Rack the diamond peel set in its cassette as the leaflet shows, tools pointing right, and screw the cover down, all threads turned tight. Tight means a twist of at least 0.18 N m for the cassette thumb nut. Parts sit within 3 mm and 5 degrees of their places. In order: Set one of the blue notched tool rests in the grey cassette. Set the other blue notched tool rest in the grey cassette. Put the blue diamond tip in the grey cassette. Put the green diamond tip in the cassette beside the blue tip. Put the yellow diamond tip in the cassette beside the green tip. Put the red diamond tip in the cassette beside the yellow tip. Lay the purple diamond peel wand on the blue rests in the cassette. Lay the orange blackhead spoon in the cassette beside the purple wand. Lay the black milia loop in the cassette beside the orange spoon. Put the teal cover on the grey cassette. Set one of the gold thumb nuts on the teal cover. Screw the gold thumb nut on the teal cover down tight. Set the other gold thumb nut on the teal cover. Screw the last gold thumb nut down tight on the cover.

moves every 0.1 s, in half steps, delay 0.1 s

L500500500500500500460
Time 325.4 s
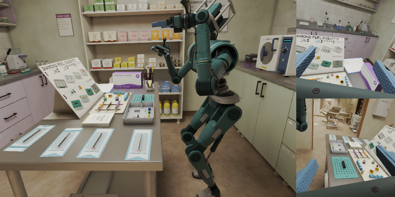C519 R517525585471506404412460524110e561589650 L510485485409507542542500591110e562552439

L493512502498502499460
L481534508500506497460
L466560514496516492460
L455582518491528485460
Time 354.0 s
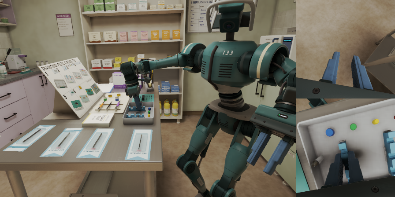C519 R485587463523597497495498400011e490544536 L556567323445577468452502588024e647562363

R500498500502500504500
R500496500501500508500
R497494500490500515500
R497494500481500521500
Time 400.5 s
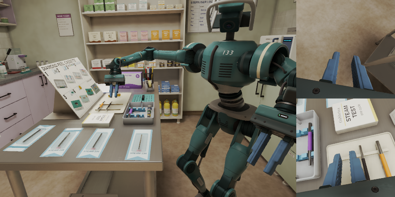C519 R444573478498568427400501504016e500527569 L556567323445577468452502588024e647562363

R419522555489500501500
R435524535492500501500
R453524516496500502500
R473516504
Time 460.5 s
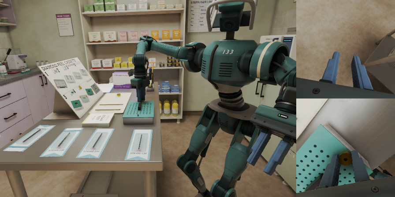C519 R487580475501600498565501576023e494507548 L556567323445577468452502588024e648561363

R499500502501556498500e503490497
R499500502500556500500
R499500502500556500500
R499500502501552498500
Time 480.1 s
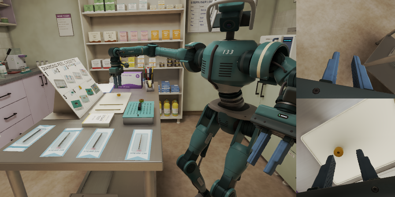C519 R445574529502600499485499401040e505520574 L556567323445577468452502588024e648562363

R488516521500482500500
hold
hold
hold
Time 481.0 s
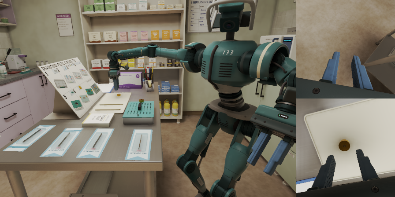C519 R444580533501600498497498400040e506523576 L556567323445577468452502588024e648562363

R510544500
R507532501
R504518501
hold
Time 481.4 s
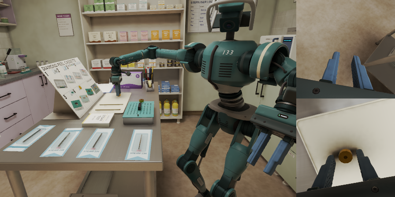C519 R446589533501600498497498400040e506524577 L556567323445577468452502588024e648562363

hold
R500500500
R500500500500500500460
hold
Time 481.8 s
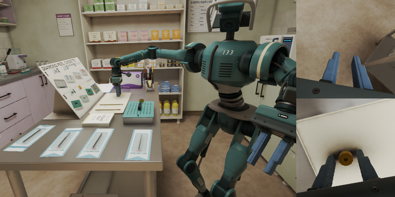C519 R446589533501600498497498400034e506524577 L556567323445577468452502588024e648562363

hold
hold
hold
hold
R501478496
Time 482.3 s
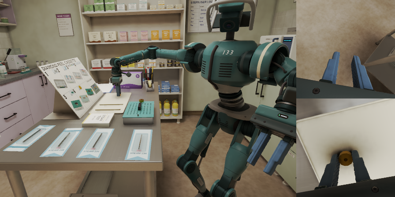C519 R446589533501600498497498400025e506524577 L556567323445577468452502588024e648562363

R503456487500498500500
R515450456500490500500
R529460423500482500500
R535468402502474501500e478474467
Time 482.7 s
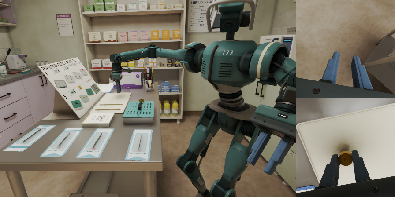C519 R449580524501600498504498400025e505522574 L556567323445577468452502588024e648562363

R538472399500470500500
R539476398498468499500
R539480398498468499500
R539482398499468502500
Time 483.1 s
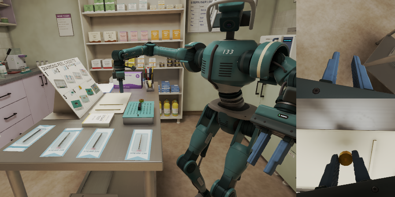C519 R457575502501600499527498404025e499517565 L556567323445577468452502587024e648561363

R539480398499468502500e475476439
R538482399500468500500e476476431
R537482397500468500500e478476426
R536484398500468500500
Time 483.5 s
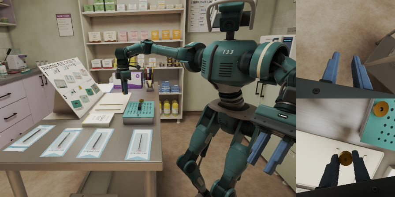C519 R466571480501600499549499413025e494512550 L556567323445577468452502587024e648561363

R537482397499468502500
R539486398499468502500
R539486398500468500500
R537488397500468500500e499488406
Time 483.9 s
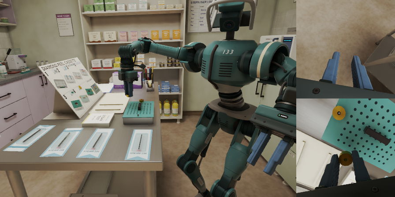C519 R474568458500600499568499427025e491510531 L556567323445577468452502587024e648561363

R536492398500468500500e506488407
R537496397499470502500
R538502402499474502500
R530512421499482502500
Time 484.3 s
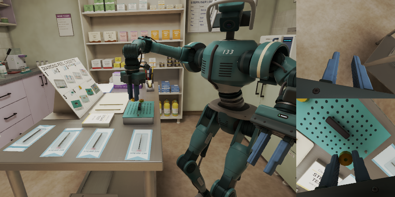C519 R483567436500600499583499444025e493509511 L556567323445577468452502587024e648561363

R519522448500492500500
R509516474498496499500
hold
hold
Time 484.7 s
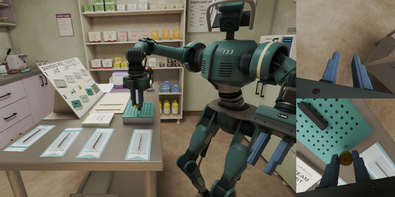C519 R485570429501600499585499448025e494511504 L556567323445577468452502588024e648561363

hold
R502516501
R503532503500500497500
R500538503
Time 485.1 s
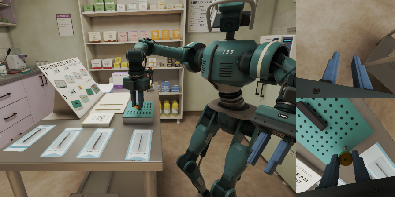C519 R486573429501600498585498448025e494513504 L556567323445577468452502588024e648561363

R499530502
R500520500
R502512501
R500508500
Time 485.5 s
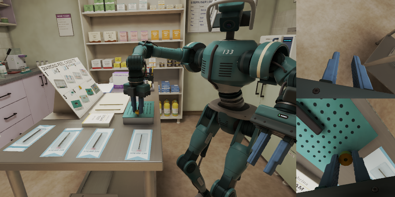C519 R486578429502600498585497448025e493515504 L556567323445577468452502588024e648561363

R500506500
R500506500
hold
R500502500
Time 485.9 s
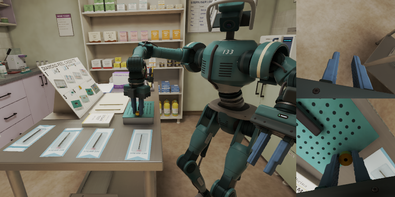C519 R486579429502600498585497448025e493516504 L556567323445577468452502588024e648561363

hold
hold
R500500500500518500500
R500500500500538500500
R499500502500568500500e503488497
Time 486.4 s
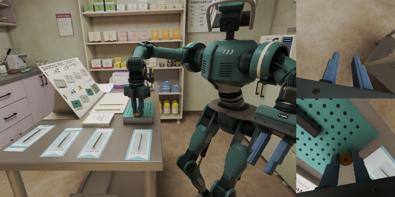C519 R486579429502600498577497437025e493516504 L556567323445577468452502588024e648561363

R499500502500596500500
R499500502500610500500
R499500502501614498500
R499500502501612498500e505484497
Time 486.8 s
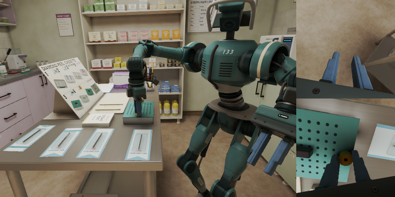C519 R486579429502600498513498401025e494513503 L556567323445577468452502588024e648561363

R497500503500612500500
R497500503502612501500
R499500504502612501500
R499500504500614500500e505482497
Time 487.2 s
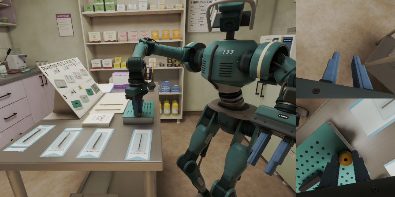C519 R486579429502600498436500423025e495510503 L556567323445577468452502588024e648561363

R499500504501612498500
R499500504501610498500
R500500503501612498504
R500500503501612498500e509480495
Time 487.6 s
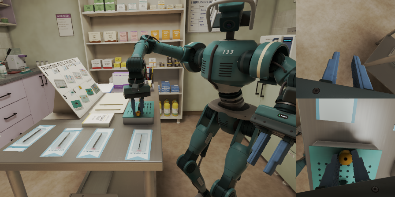C519 R486580429502600498400502495023e496507502 L556567323445577468452502588024e648561363

R499500504501614498500
R499498504503612500500
R497498503503612500500
R497498503501612498500e512478492
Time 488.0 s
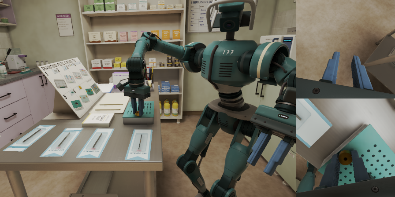C519 R486580429502600498429503570024e498503501 L556567323445577468452502588024e648561363

R497498503500612500500e507484495
R497498503502612501500
R499498504501612498500e498502499
R499498504501612498500e497504503
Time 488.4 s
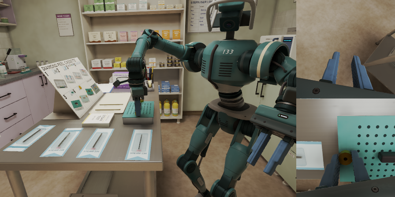C519 R486580429502600498503502600024e499501500 L556567323445577468452502588024e648561363

R499498504501614498500
R499498504503612500500e501498498
R499498504503610500500
R499498504501612498500
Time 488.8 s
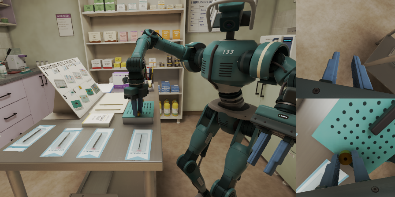C519 R486580429502600497576500565024e499500500 L556567323445577468452502588024e648561363

R499498504503604500500
R499498504503568500500
hold
hold
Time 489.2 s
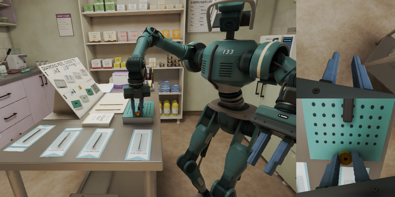C519 R486580428502600498598499521024e501498498 L556567323445577468452502588024e648561363

hold
R500500500500500500500
hold
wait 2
R500500503500482500510
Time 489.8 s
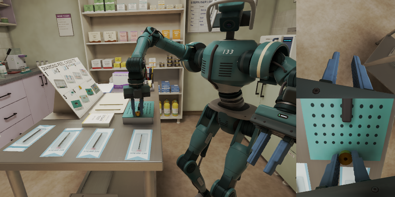C519 R486580428502600498598499520024e501498498 L556567323445577468452502588024e648561363

R499498504500462500508
R500498503500434500500
R502500501500408500500
R501502498500396500500
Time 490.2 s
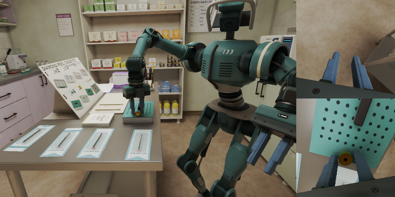C519 R486579429502600498579500562032e499500500 L556567323445577468452502588024e648561363

R500502500500394500500
R500500500500394500500
R500500500500394500500
R500500500499394502500
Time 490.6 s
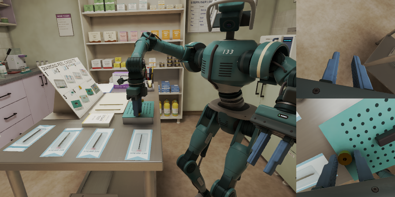C519 R486580429503600498512501599032e497505501 L556567323445577468452502588024e648561363

R500500500499394502500
R501500498500396500500
R501500498500394500500e497510500
R500500500500394500500
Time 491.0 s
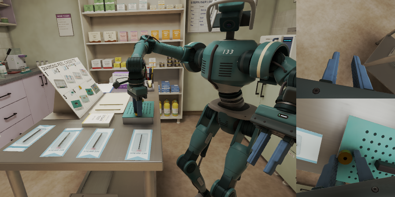C519 R486580429502600498439503579032e496508502 L556567323445577468452502588024e648561363

R500500500500394500500
R500502500500394500500
R500500500499394502500
R500500500500394500500
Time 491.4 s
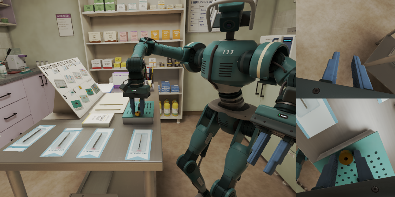C519 R486580429502600499401502513032e494511503 L556567323445577468452502588024e648561363

R501500498500394500500
R501500498498394499500
R500500500498396499500e497506503
R499500502500394500500
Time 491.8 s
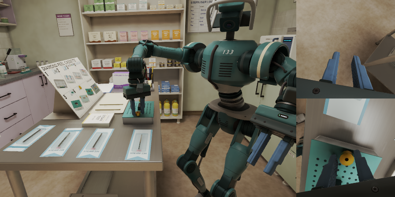C519 R486580429503600498421501439032e494514504 L556567323445577468452502588024e648561363

R500500500500394500500
R501502498500396500500
R500500500499394502500
R500500500499394502500
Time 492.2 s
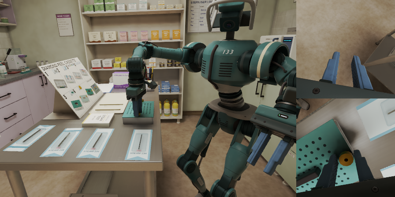C519 R486580429502600498486499401032e493516504 L556567323445577468452502588024e648561363

R500500500500394500500
R501500498500396500500
R500500500500394500500e500502500
R500500500500394500500
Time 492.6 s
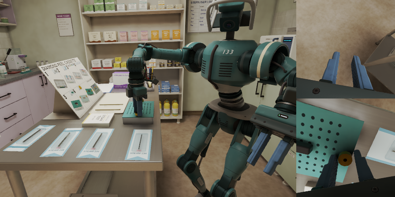C519 R486580429502600498561497420032e493518504 L556567323445577468452502588024e648561363

R500500500500402500500
R500500500500438500500
R500500500500476500500
hold
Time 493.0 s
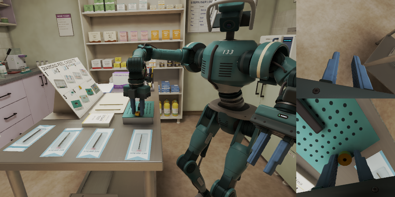C519 R486579429502600498590497457032e493519504 L556567323445577468452502588024e648561363

hold
R500500500500518500488
R500500500500540500500
R500500500500568500500
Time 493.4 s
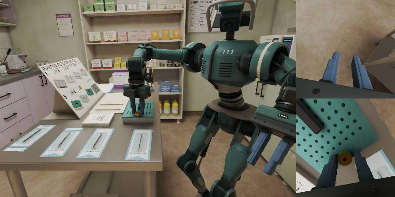C519 R485579429502600498584498445024e493519504 L556567323445577468452502588024e648561363

R503500500500592500500
R503500500500602500500e503486497
R503500500501604498494
R503500500501604498500
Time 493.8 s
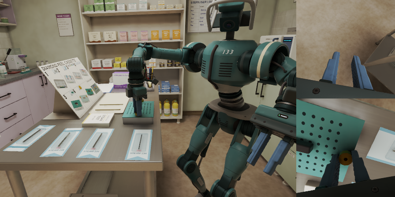C519 R485580429502600499527498404024e493517504 L556567323445577468452502588024e648561363

R503500500500604500500
R503500500500606500500
R503500500500606500500
R502500501498604499500e503484500
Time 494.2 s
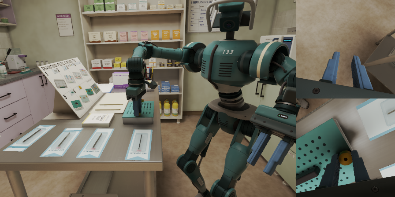C519 R485580429501600499451500413024e493515504 L556567323445577468452502588024e648561363

R502500501498606499500
R502500501501606498500
R502500501501604498500
R502500501501606498500
